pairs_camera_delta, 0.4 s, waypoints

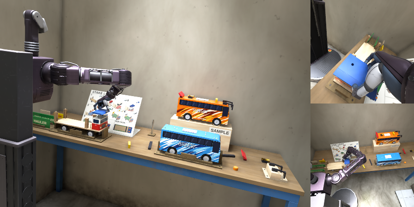R -357 55 1500, -8 100 -1, -97 -8 23, 41, tips 14 2 98, 12 74 95, 5 38 53, -9 36 47, -18 35 43. Base. Camera 1358, 11 -97 -20

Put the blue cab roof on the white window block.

position x=+1 y=+9 z=+2 rotation rx=-0.9 ry=+1.0 rz=-0.3 grip=-15 thumb thumb_x=+1 thumb_y=+21 thumb_z=-2 index index_x=+2 index_y=-17 index_z=-3 middle middle_x=+0 middle_y=+0 middle_z=+0 ring ring_x=+0 ring_y=-1 ring_z=+1 little little_x=+0 little_y=-1 little_z=+1
